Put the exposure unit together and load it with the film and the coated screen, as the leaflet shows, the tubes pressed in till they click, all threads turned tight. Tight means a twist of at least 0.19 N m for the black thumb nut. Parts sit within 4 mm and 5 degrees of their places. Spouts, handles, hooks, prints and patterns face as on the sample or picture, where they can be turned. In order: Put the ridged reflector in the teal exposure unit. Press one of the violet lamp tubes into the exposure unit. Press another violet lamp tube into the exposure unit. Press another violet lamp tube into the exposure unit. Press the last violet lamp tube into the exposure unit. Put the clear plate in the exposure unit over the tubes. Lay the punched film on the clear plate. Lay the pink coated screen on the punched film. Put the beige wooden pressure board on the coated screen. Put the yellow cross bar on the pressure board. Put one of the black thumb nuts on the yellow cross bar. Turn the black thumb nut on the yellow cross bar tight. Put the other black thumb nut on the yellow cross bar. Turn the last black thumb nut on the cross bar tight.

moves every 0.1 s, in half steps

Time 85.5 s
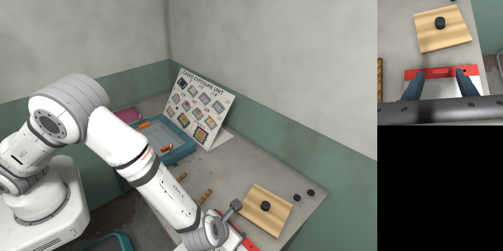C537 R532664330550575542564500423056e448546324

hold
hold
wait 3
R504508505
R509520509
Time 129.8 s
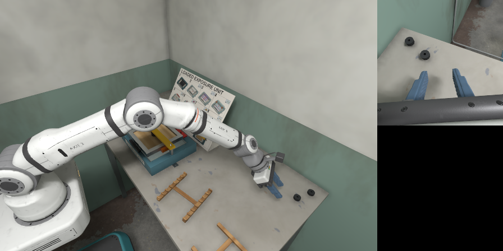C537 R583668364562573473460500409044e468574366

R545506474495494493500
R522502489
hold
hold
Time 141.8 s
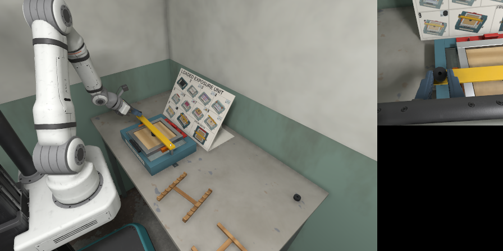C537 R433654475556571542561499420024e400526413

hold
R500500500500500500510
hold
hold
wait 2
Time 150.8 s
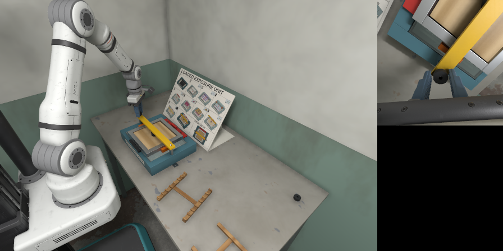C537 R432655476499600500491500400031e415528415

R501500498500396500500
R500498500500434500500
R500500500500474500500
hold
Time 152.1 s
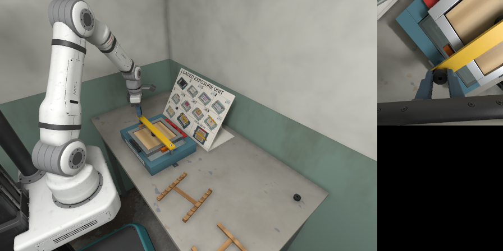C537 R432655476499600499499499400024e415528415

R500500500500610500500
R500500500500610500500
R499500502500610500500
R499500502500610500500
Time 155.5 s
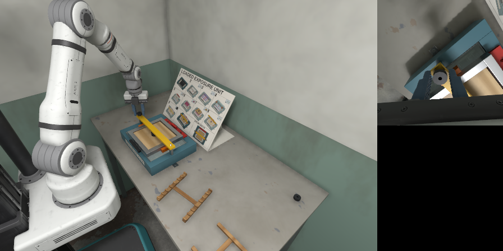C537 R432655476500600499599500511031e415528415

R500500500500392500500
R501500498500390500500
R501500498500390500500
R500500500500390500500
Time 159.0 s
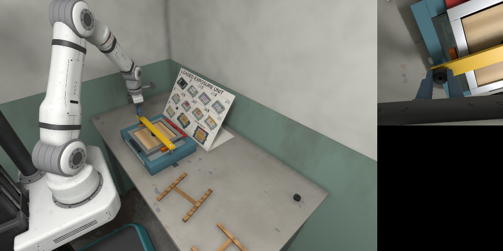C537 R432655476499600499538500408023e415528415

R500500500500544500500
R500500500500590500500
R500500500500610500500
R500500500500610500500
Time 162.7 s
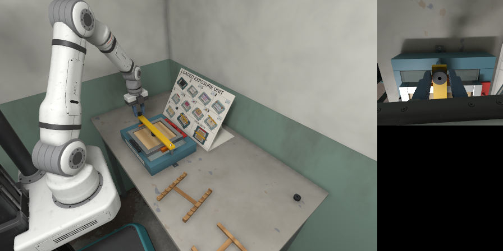C537 R432656476500600500569501572031e415529415

R501500498500390500500
R500500500500390500500
R500500500500390500500
R500500500500390500500
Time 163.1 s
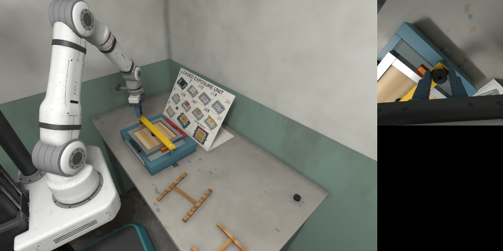C537 R432656476500600500496500600031e415529415

R500498500500390500500
R500498500500390500500
R500500500500390500500
R500500500500390500500
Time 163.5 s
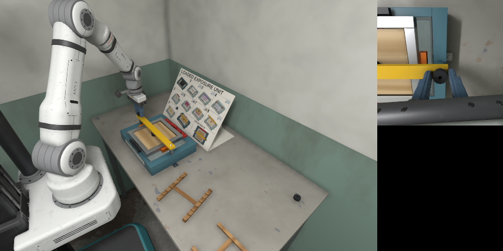C537 R432656476500600500426500567031e415528415

R500500500500390500500
R498500499500390500500
R498500499500390500500
R500500500500390500500
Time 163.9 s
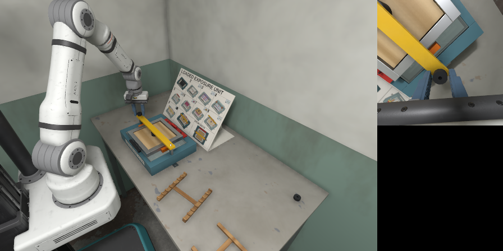C537 R432656476499600500400499494031e415528415

R500500500500388500500
R500500500500388500500
R500498500501390498500
R500498500501390498500
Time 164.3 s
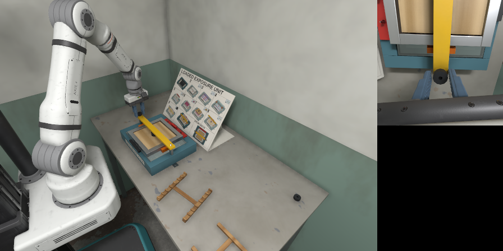C537 R432656476499600500435499424031e415529415

R500500500500390500500
R500500500500390500500
R500500500500390500500
R500500500500398500500
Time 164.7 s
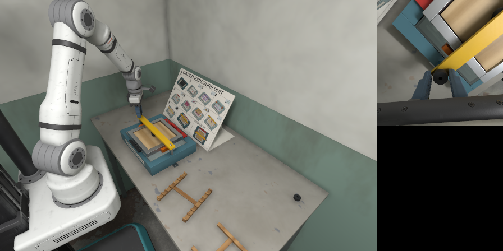C537 R432656476499600500510500400031e415529415

R500500500500434500500
R500500500500474500500
hold
R500498500500500500469
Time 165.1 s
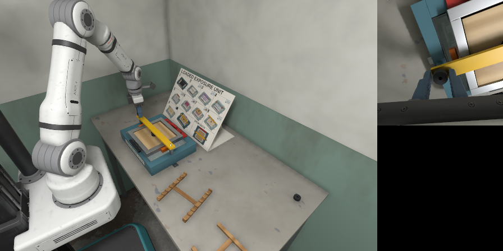C537 R432656476499600499539500408031e415529415

R500500500
hold
hold
hold
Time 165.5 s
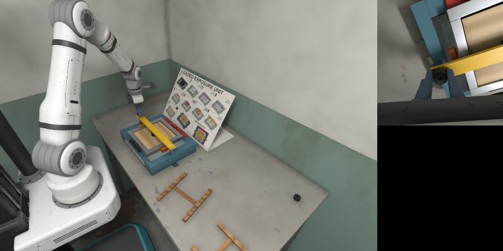C537 R432656476499600499539500408025e415529415

hold
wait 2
R500500500500546500500
R500500500500590500500
R500500500500608500500
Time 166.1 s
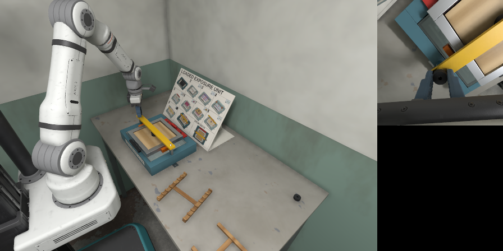C537 R432656476499600499498499400025e415529415

R500500500500610500500
R499500502500610500500
R499500502500610500500
R499500502500610500500
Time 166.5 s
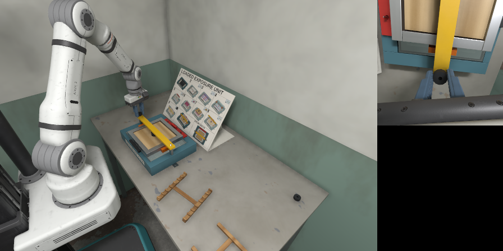C537 R432656475499600500427499431025e415529415

R499500502500610500500
R499500502500610500500
R499500502500610500500
R499500502500612500500
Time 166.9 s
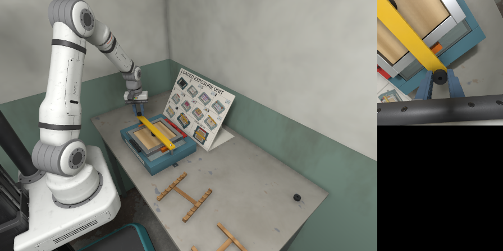C537 R432656475499600500400499504025e415528415

R501500503500612500500
R501500503500610500500
R501500503500610500500
R501500503500610500500
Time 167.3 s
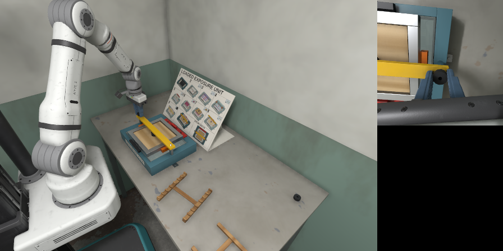C537 R432656475500600500434500575025e415528415

R502500501500610500500
R502500501500610500500
R502500501500610500500
R502500501500610500500
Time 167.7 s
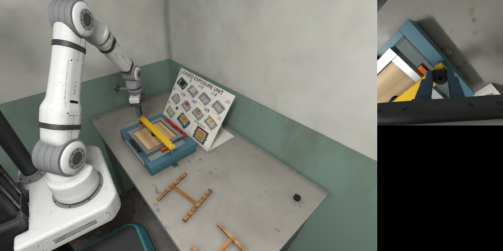C537 R432656476500600500507500600025e415529415

R502500501500610500500
R502500501500612500500
R502500501500612500500
R502500501500610500500
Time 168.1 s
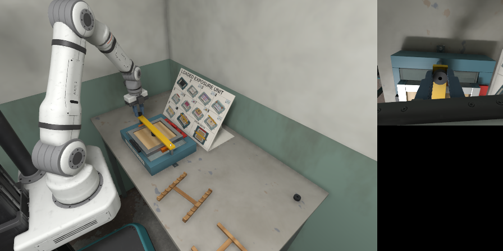C537 R432656476500600499577501564025e415529415

R503500499500610500500
R501500498500610500500
R501500498500604500510
R501500498500566500506
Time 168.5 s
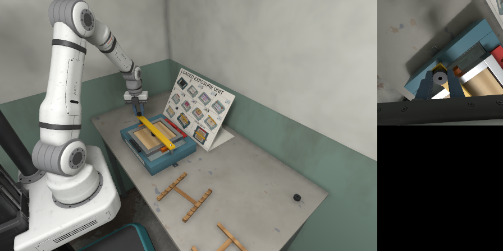C537 R432656476500600499600500495025e415529415

R500500500500526500500
hold
hold
hold
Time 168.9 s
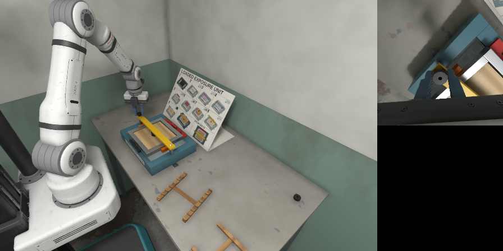C537 R432656476500600499599500490030e415529415

hold
hold
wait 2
R501500498500456500500
R501500498500410500500
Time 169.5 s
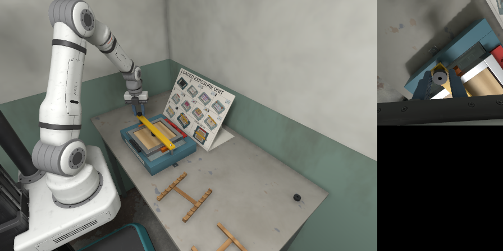C537 R432656476500600499599500511031e415529415

R500498500500390500500
R499498502500390500500
R500500500500390500500
R500500500500390500500
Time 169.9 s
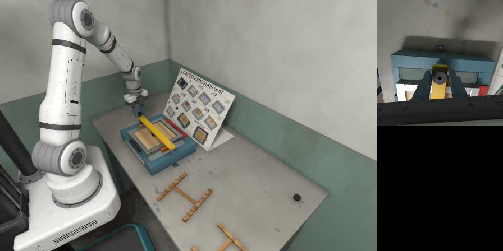C537 R432656476500600499562500579031e415529415

R500500500500390500500
R500500500500390500500
R500500500500390500500
R500500500500390500500
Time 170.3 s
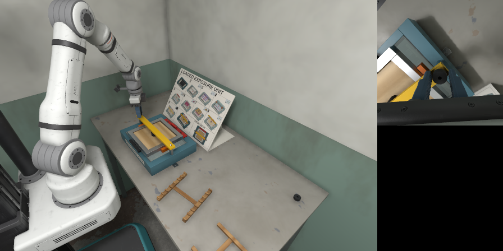C537 R432656476500600500486500599031e415529415

R500500500500390500500
R500500500500390500500
R500498500500390500500
R500498500500390500500
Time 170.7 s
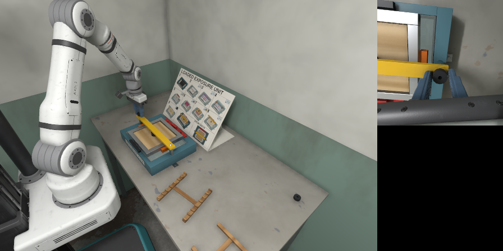C537 R432656476500600500420500559031e415529415

R500500500500390500500
R500500500500390500500
R500500500500390500500
R500500500500390500500
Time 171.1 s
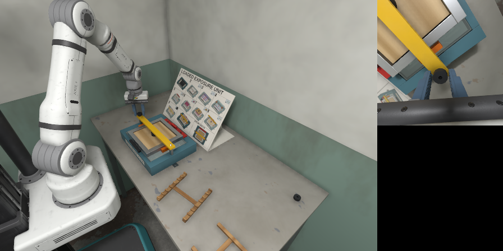C537 R432656476499600500401499484031e415529415

R498500499500388500500
R500500500500388500500
R501498498501390498500
R501500498501390498500
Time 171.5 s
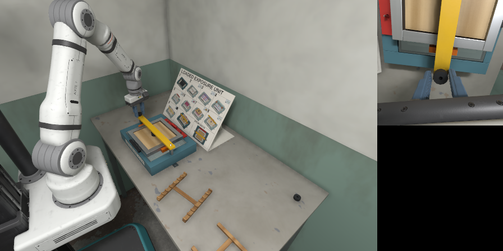C537 R432656476499600500443500418031e415529415

R498500499500390500500
R500500500500390500500
R500500500500390500500
R500498500500398500500
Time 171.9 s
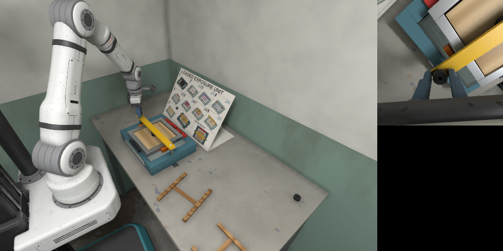C537 R432656476499600499519500402031e415529415

R500500500500434500500
R500500500500474500500
hold
R500498500500500500469
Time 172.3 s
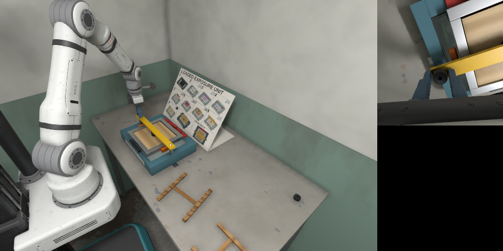C537 R432656476499600499538500408031e415529415

hold
R500500500
hold
hold
hold
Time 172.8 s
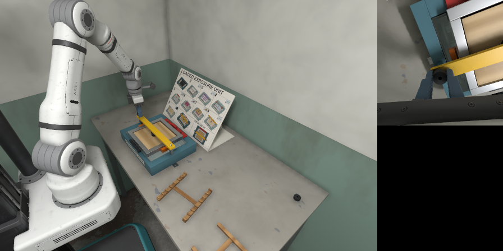C537 R432656476499600499538500408023e415529415

R500500500500546500500
R500500500500590500500
R500500500500608500500
R500500500500610500500
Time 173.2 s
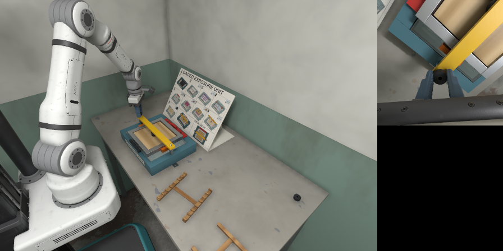C537 R432656476499600499479499402023e415529415

R500500500500610500500
R499500502500610500500
R499500502500610500500
R499500502500610500500
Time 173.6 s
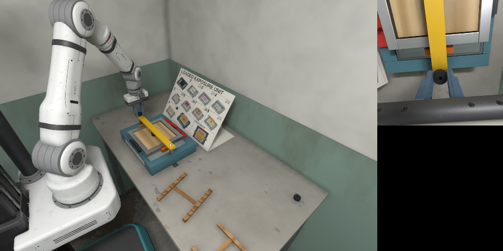C537 R432656475499600500415499447023e415529415

R499500502500610500500
R499500502500610500500
R499500502500610500500
R501500503500610500500
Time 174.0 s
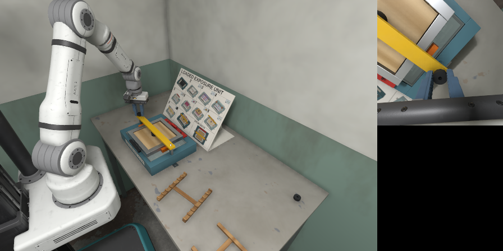C537 R432656475500600500403500524023e415529415

R501500503500612500500
R501500503500612500500
R502500501500610500500
R502500501500610500500
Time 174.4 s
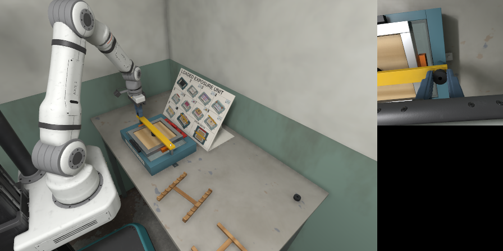C537 R432656475500600500450500586023e415529415

R502500501500610500500
R502500501500610500500
R502500501500610500500
R502500501500610500500
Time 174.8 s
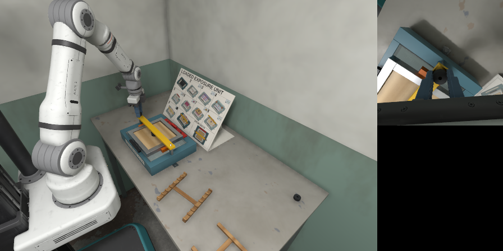C537 R432656476500600499527501596023e415529415

R502500501500610500500
R502500501500610500500
R502500501500612500500
R500500500500614500500
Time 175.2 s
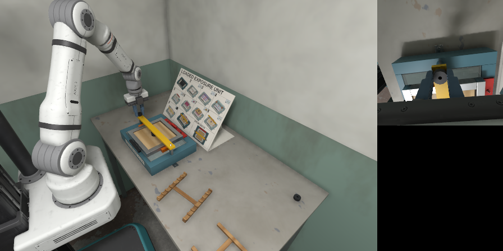C537 R432656476499600499587501549023e415529415

R500500500500614500500
R500500500500608500500
R500500500500572500500
hold
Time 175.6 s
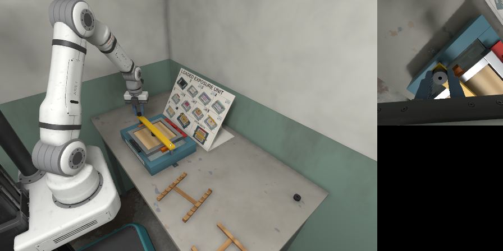C537 R432656476499600500600501492025e415529415

R500500500500508500500
hold
R500500500500504500510
R500500500500502500507
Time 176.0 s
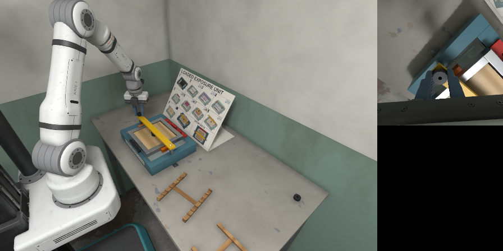C537 R432656476499600500600501491029e415529415

hold
hold
hold
hold
R501484498
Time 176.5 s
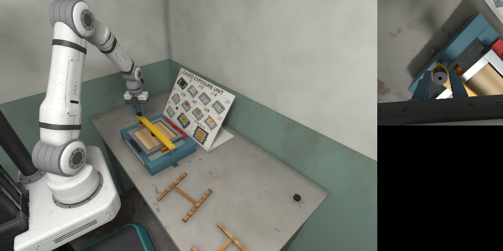C537 R432656476499600499600501490032e415529415

R505468496501498498512
R522462484502486496500
R542470472500474496500
R555482464497466494500
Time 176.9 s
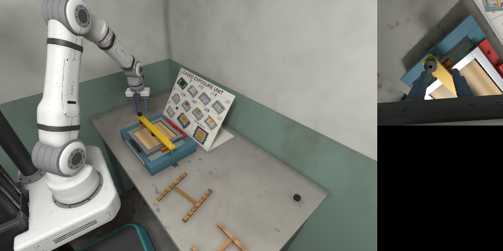C537 R438649472502600500600498503044e415525410

R557492460494462494500
R557498460493462496500
R560500459491464495500
R560500459491464495500
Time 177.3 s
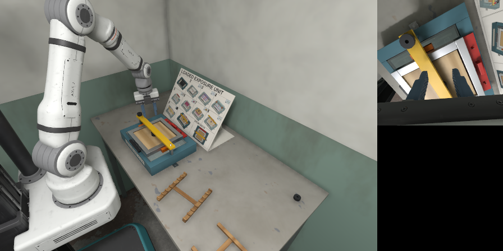C537 R450649463505600496595496530044e419524406

R558498458491462495500
R558498458492462498500
R558498458490464497500
R560500459489464499500
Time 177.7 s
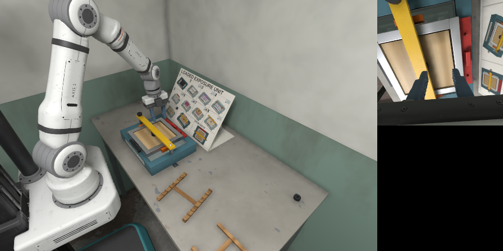C537 R462648454508599492584498555044e423524403

R560500459489462499500
R560500459489462499500
R557500460489464499500
R556502462488464501500
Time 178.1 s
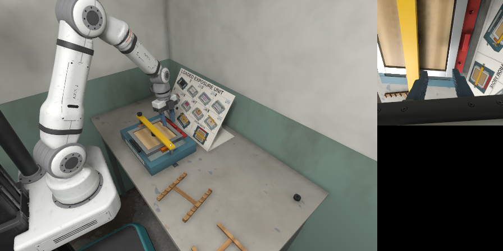C537 R475648446511599487566503575044e428524401

R556504462488464501500
R559504461490464502500
R556504462489464503500
R556504462487464502500
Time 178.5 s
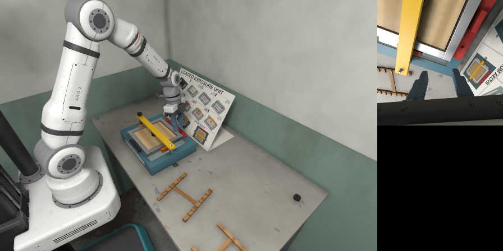C537 R487650438513598483543510590044e434526400

R555504464487464502500
R555504464486464504500
R555506464486464504500
R555508466488464505500
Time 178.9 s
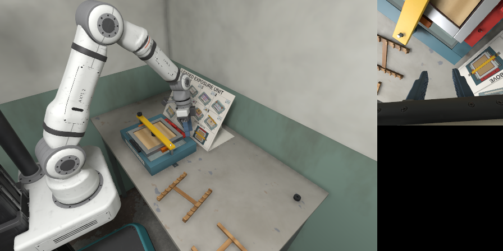C537 R498651430515596478518520596044e440528399

R554506467488464505500
R552506466486466504500
R552508466486466506500
R552508466487464507500
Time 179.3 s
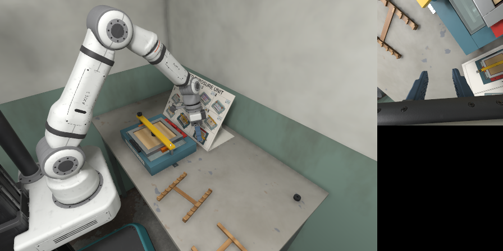C537 R509653423516595473491529595044e446531398

R554508467487464507500
R552508466487466507500
R551510468485466508500
R553510469486466509500
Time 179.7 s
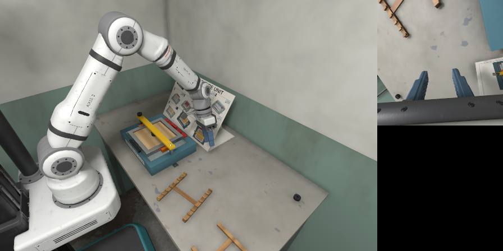C537 R520655416518593469466536587044e453535397

R553510469486466509500
R554508467486466509500
R553508469486464509500
R553510469486466509500
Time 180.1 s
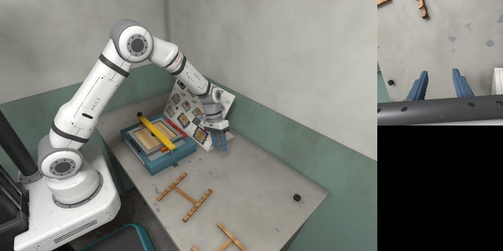C537 R531657409520591465442540571044e459539396

R553510469485466508500
R553510469485466508500
R553508469486466509500
R554508467485466510500
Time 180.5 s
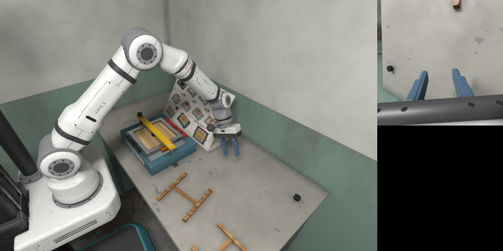C537 R543659402523589461424542551044e466544395

R554508470484466509500
R554510470484468509500
R553510472484468509500
R553510469484468509500
